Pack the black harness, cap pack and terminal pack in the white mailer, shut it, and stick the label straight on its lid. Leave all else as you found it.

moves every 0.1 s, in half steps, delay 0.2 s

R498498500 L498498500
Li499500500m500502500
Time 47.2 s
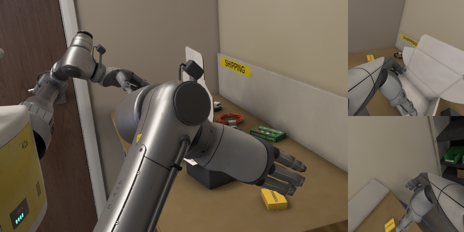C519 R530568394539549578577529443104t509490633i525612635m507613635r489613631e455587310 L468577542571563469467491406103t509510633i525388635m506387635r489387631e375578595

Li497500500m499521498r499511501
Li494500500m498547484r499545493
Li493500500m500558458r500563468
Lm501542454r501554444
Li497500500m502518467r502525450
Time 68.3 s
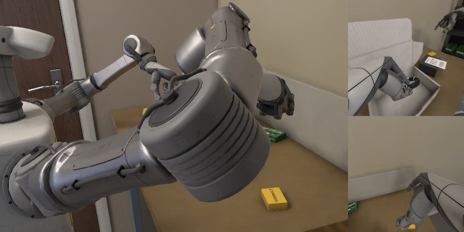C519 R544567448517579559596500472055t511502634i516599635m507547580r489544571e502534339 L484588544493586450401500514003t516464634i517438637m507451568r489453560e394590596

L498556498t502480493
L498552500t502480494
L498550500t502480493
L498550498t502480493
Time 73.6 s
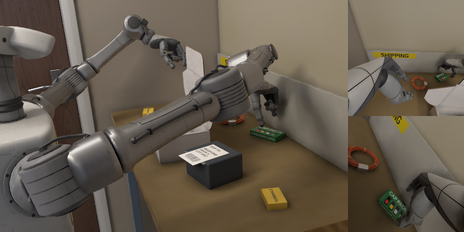C519 R568608549517598493565495576054t511503634i516599635m507547580r489544571e520555449 L497569611531579447413500451017t515473634i517425635m507453580r489457571e393576597

R500540498t501505500i500495500
R498534498t501505500i500495500
R496528496t501505500i500495500
R496516496t501504500i500495500
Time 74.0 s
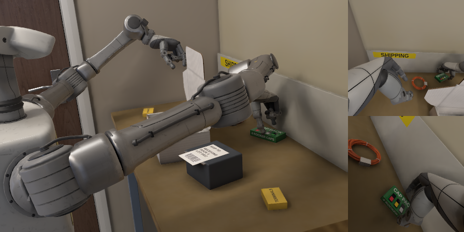C519 R568616549516598493565495576046t512508634i516593635m507547580r489544571e520560449 L497569611531579447413500451017t515473634i517425635m507453580r489457571e393576597

Rt501504500i500495500
Ri500495500
Rt500503500i500495500
Rt500497500i500499500
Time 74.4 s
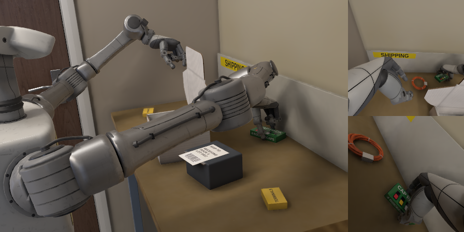C519 R568620548516598493565495576037t513513634i516587635m507547580r489544571e521562449 L497569611531579447413500451017t515473634i517425635m507453580r489457571e393576597

Rt500502500i501496500m500500499r500500499
Rt500508500i501492499m500500497r500500497
Rt501512499i501488498m500500496
Rt500511499r500500497
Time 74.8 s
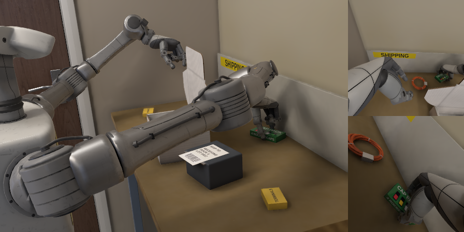C519 R568620548516598493565495576036t512513634i517583636m507547580r489544571e521562449 L497569611531579447413500451017t515473634i517425635m507453580r489457571e393576597

Rt500512499i500489499m500500497r500500497
R498494496t501512499m500500497r500500497
R499480492t501511499m500500497r500500497
R498462484t500511499i501489498m500500497r500501497
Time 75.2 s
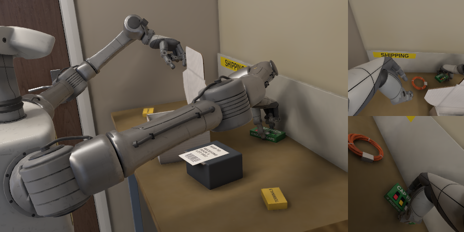C519 R568620548516598493565495576033t513515634i516582635m507547575r489544567e521562449 L497569611531579447413500451017t515473634i517425635m507453580r489457571e393576597

R497448466502502500500t500511499m500500497r500501497
R497446445502504502500t500511499m500500497r500501497
R498450421504506502500t500512499m500500497
R496456401504506502500t500512499m500501497r500501498
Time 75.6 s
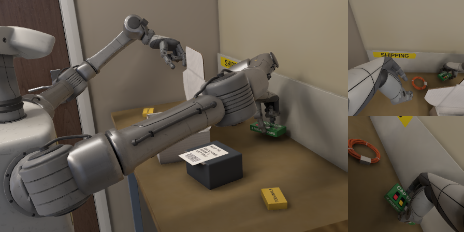C519 R567613544517598493566494575033t513515634i516581635m507547572r489545563e522557445 L497569611531579446413500451017t515473634i517425635m507453580r489457571e393576597

R495466389504506502500t500512499
R495472387504506504500t500512499r500502499
R491476387504506504500t500512499
R485478388504506504500t500512499e506474396
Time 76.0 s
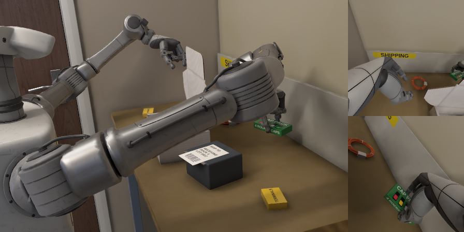C519 R566604521515599496569492572033t513515634i516581635m507548568r489546560e529546418 L497569611531579446413500451017t515473634i517425635m507453580r489457571e393576597

R472478391502506504500t500512499
R458474395502508504500t499512499
R441472408502508504500t499511499
R425470420500508504500t499511499
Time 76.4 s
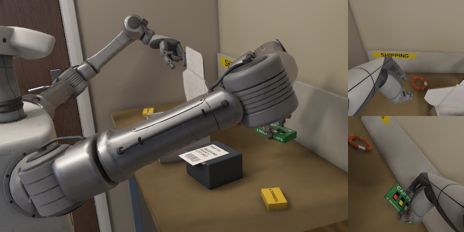C519 R561600499514599499572491568033t513515634i516581635m507548568r489547560e529540396 L497569611531579446413500451017t515473634i517425635m507453580r489457571e393576597

R412470435t499512498
R404468451498506502500t499512498
R397468464498506502500t499512499e479460488
R394470476498506502500t499511499e480458504
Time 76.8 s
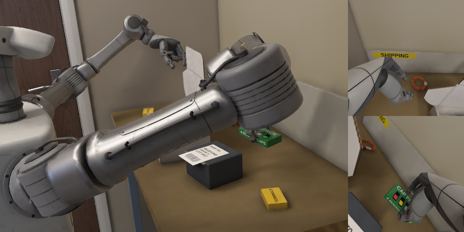C519 R546594487513599499575491566033t513515634i516581635m507548568r489547560e526535385 L497569611531579446413500451017t515473634i517425635m507453580r489457571e393576597

R391472487498506504500t499511499e482460522
R390474499498506504500t499512499
R390476515498508502500t499512499
R394480532498510502500t499512499
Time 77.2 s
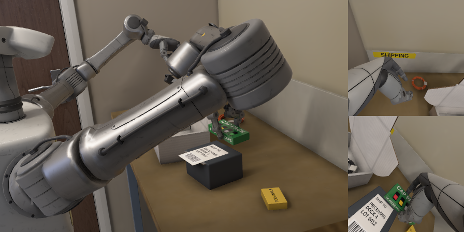C519 R524588483512599498578492562033t513515634i516581635m507548568r489547560e521527383 L497569611531579446413500451017t515473634i517425635m507453580r489457571e393576597

R404486553498510502500t499511498
R417494570500510502500t499511498e474468622
R436502584500512502500t499511498e472480628
R453508594502512502500t499512499e470494626
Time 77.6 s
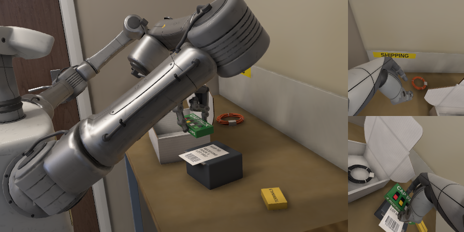C519 R501585494511599496583493556033t513515634i516581635m507548568r489547560e516516406 L497569611531579447413500451017t515473634i517425635m507453580r489457571e393576597

R468514601502512502500t498512499
R478516604504512502500t498511499
R484518605504512502500t498511499
R486522605504512502500t498512499
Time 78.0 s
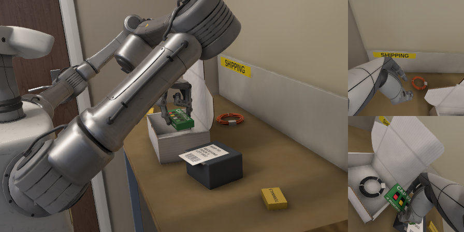C519 R494587512509599495587494549033t513515634i516581635m507548568r489547560e511515426 L497569611531579447413500451017t515473634i517425635m507453580r489457571e393576597

R488526605504512500500t498512499
R488530599504510500500t498512498i502490499
R490532577504508500500t498512498
R495532550t498511498
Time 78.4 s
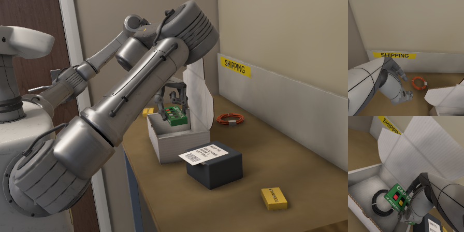C519 R491593535507600495591495540033t513515634i516581635m507548568r489547560e503521448 L497569611531579447413500451017t515473634i517425635m507453580r489457571e393576597

R500520522504502498500t498511498
Rt498511498
Rt498511499
R498496498502500500500t498511499
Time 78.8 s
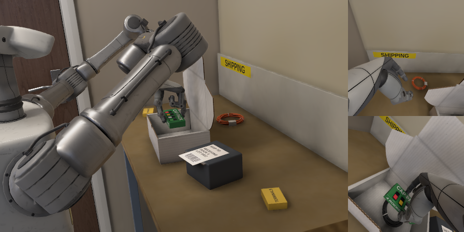C519 R490598545507600496593495537033t513516634i517581636m507548568r489547560e498527459 L497569611531579447413500451017t515473634i517425635m507453580r489457571e393576597

R498502498t498511499
R500526498t498511499
R500550498t498511499
R500564498t498511499
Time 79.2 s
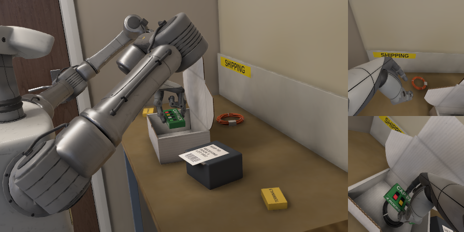C519 R490599545507600497593495537033t513516634i517581636m507548568r489547560e498527459 L497569611531579447413500451017t515473634i517425635m507453580r489457571e393576597

R500564496t498511498
R498550496t498511498
R498532496t498511498
R498514496t498511499
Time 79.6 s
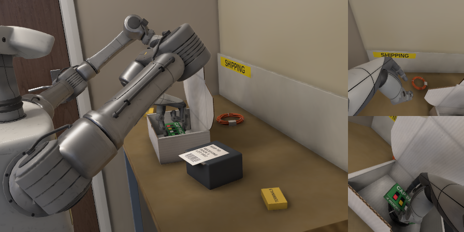C519 R490612545507600497593495537033t513516634i517581636m507548568r489547560e500533462 L497569611531579447413500451017t515473634i517425635m507453580r489457571e393576597

Rt498511499
R500498498t498511499
Rt498511499i500490498
Rt499508499i500493499
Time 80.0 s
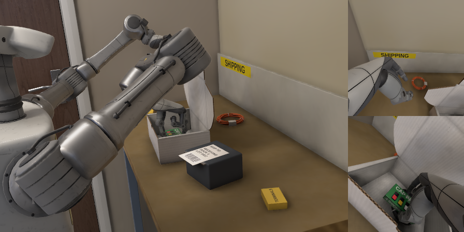C519 R490615545507600497593495537033t513515634i517581636m507548568r489547560e500536463 L497569611531579447413500451017t515473634i517425635m507453580r489457571e393576597

Rt499503500i500497500
Rt500499500i501500500
Ri501501500
hold
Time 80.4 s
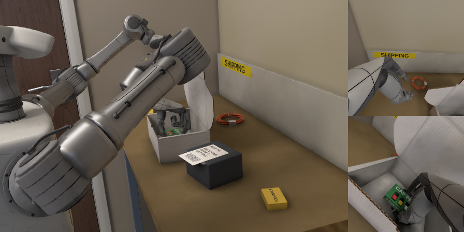C519 R490615545507600497593495537034t513515634i517582636m507548568r489547560e500536463 L497569611531579447413500451017t515473634i517425635m507453580r489457571e393576597

Rt500499500i500501500
Rt500497500i500503500
Rt499493500i499509500m500499503r500499503
Rt499493500i499511500m500499507r500497506
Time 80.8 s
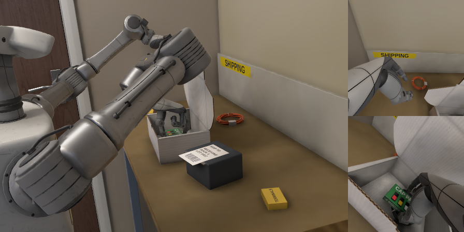C519 R490615545507600497593495537036t512513634i518583636m507548568r489547560e500536463 L497569611531579447413500451017t515473634i517425635m507453580r489457571e393576597

Rt499496500i499508500m500498508r500497507
Rt500499500i499503500m500500507r500498507
Rt500501500m500500505r500499505
hold
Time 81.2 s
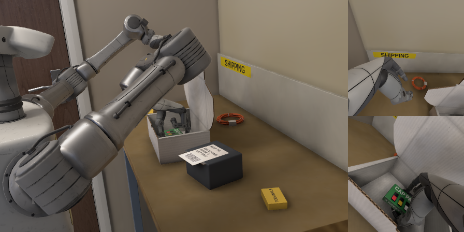C519 R490615545507600497593495537047t511507634i517594636m507546576r489544567e500536463 L497569611531579447413500451017t515473634i517425635m507453580r489457571e393576597

Rm500500502
Rr500500501
hold
R498494496
R498476498
R498452498
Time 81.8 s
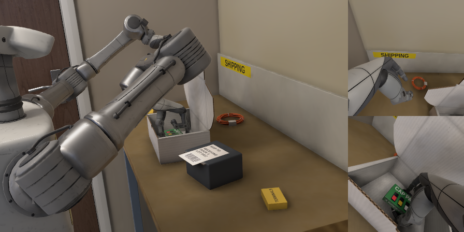C519 R490615545507600497593495537047t512507634i516594636m507547580r489543571e500536463 L497569611531579447413500451017t515473634i517425635m507453580r489457571e393576597

R500428498
R499416494
R490416475504500500500
R481424450510502501500
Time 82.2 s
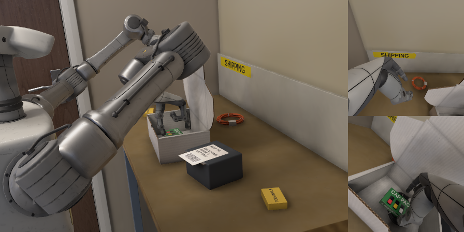C519 R490606545507600497593495537047t512507634i516594636m507547580r489543571e499531461 L497569611531579446413500451017t515473634i517425635m507453580r489457571e393576597

R469450423516502500500
R463478402518502500500
R460496394520504500500
R464502392520504500500
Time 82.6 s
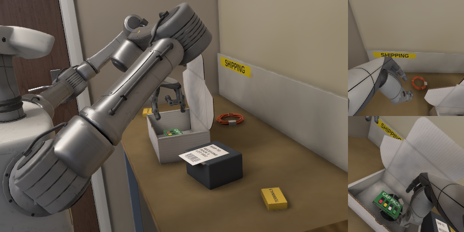C519 R487592536507600504593492536047t512507634i516594636m507547580r489543571e501521451 L497569611531579446413500451017t515473634i517425635m507453580r489457571e393576597

R481506390520506502500e521476432
R501506390518506504500
R527508392516508504500
R550508402516508506500 L500498496
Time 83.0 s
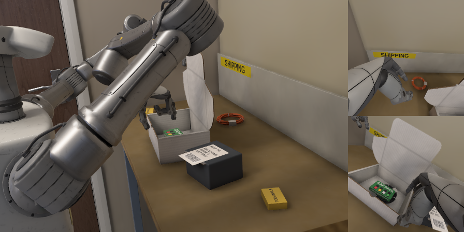C519 R480592515508598520594486532047t512507634i516594636m507547580r489543571e505514436 L497569611531579446413500451017t515473634i517425635m507453580r489457571e393576597

R571508414513508507500
R583506428511510507500
R591504436509510507500
R592504443507508509500e524538374
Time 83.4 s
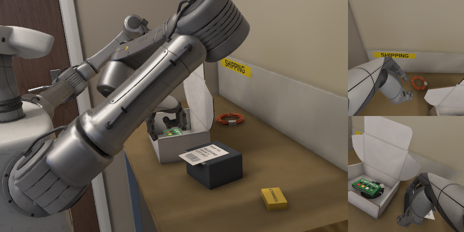C519 R489593495505595531596486525047t512507634i516594636m507547580r489543571e515516414 L497569611531579446413500451017t515473634i517425635m507453580r489457571e393576597

R592504443507508509500
R592504443507508507500
R590504438510508505500
R589504434512510505500
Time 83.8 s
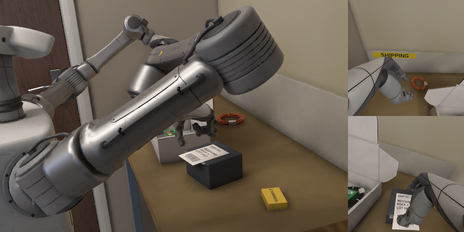C519 R509594483502593537598491518047t512507634i516594636m507547580r489543571e520524387 L497569611531579446413500451017t515473634i517425635m507453580r489457571e393576597

R585506428511510507500
R580508425511510507500e468536396
R574510421512510505500e459532402
R568514418512510505500e457534407
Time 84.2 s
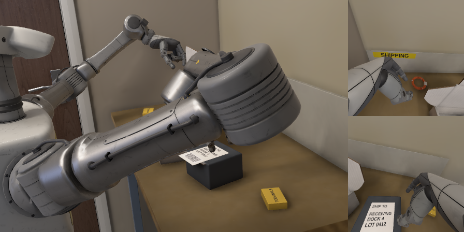C519 R530595469499590545599495511047t512507634i516594636m507547580r489543571e516535356 L497569611531579446413500451017t515473634i517425635m507453580r489457571e393576597

R564528418512508505500e458536420
R557542425512508505500
R537548449508506503500
R519546474
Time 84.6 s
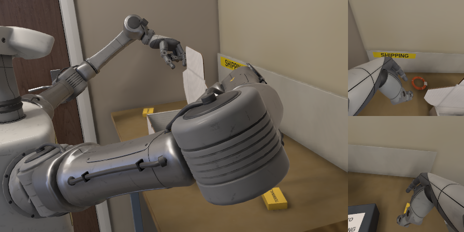C519 R544600452499585552600499504047t512507634i516594636m507547580r489543571e506542338 L497569611531579447413500451017t515473634i517425635m507453580r489457571e393576597

R507530491502502500500
hold
R498498498500500500500
hold
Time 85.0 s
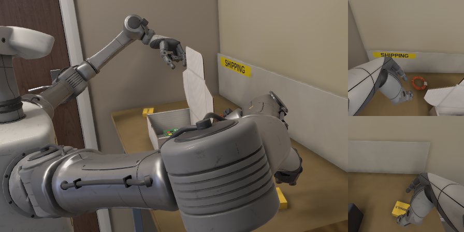C519 R548608447499584555600500502047t512507634i516594636m507547580r489543571e505545336 L497569611530579447413500451017t515473634i517425635m507453580r489457571e393576597

hold
R498500500
hold
R498508500t500503500i500498500
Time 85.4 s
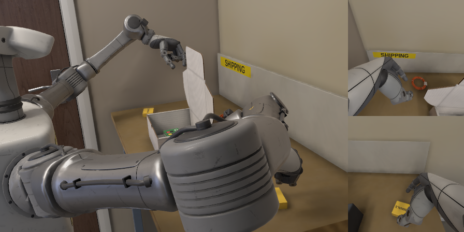C519 R548608447499584554600500502047t512507634i516594636m507547580r489543571e505545336 L497569611531579447413500451017t515473634i517425635m507453580r489457571e393576597

R498526500t501505500i500497500
R498540500i500497500
R500542498t501504500i500496500
R500538498t500504500
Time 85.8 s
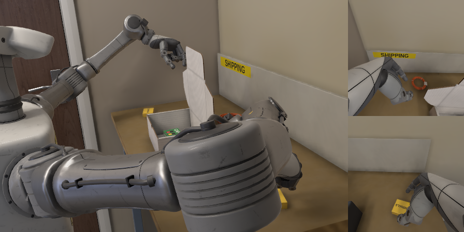C519 R548613448499584554600500502041t512511634i516591636m507547580r489543571e507546337 L497569611531579447413500451017t515473634i517425635m507453580r489457571e393576597

R498534498i500496499
R496524498t500503500i500496499
Ri500495500
R498500500i500495500
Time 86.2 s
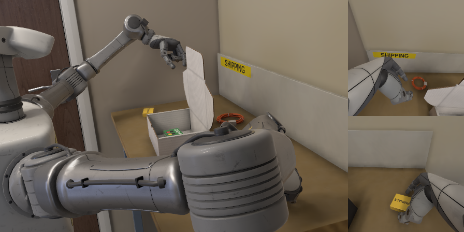C519 R548620447498584555600500502036t513515634i516587635m507547580r489543571e509548338 L497569611531579447413500451017t515473634i517425635m507453580r489457571e393576597

Rt500502500i500495500
Ri500495500
Rt500503500i500496500
Rt501503500i500496500
